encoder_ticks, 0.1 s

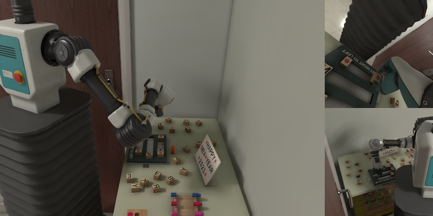R joints -9 45 118 84 -98 -92, 272 -285 883, 8 5 -100, -44 90 1, 11, tips 15 29 124, 15 66 125, 7 45 62, -10 43 56, -22 41 51. Torso joints 426. Base. Camera -671 -852 1583, 80 39 -46, 45 -89 2
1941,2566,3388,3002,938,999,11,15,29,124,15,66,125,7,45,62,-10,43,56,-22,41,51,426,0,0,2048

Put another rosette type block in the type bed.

1941,2564,3374,3008,936,983,0,17,42,121,17,53,121,7,45,62,-10,43,56,-21,41,51,426,0,0,2048
